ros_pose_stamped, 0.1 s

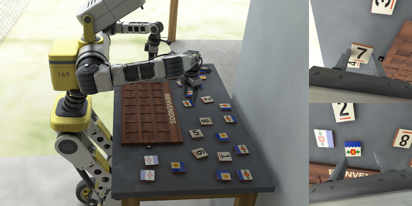R 483 39 886, 4 1 -100, 37 -93 0, 70. L 319 374 893, -13 0 -99, -3 -100 1, 50. Base. Camera 165 -1304 1740, 9 83 -55, 100 -9 4
right_pose: {position: {x: 0.4833, y: 0.0393, z: 0.8865}, orientation: {x: -0.982, y: -0.187, z: -0.022, w: 0.003}}
right_gripper: {position: 0.0700}
left_pose: {position: {x: 0.3189, y: 0.3737, z: 0.8925}, orientation: {x: 0.998, y: -0.016, z: -0.063, w: 0.002}}
left_gripper: {position: 0.0499}
base: {forward: 0.0000, left: 0.0000, turn_left: 0.000}

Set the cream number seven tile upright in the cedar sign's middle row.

right_pose: {position: {x: 0.4970, y: 0.0399, z: 0.8874}, orientation: {x: -0.952, y: -0.305, z: -0.040, w: 0.011}}
left_pose: {position: {x: 0.3239, y: 0.3167, z: 0.8965}, orientation: {x: 0.998, y: -0.012, z: -0.063, w: 0.002}}
left_gripper: {position: 0.0410}
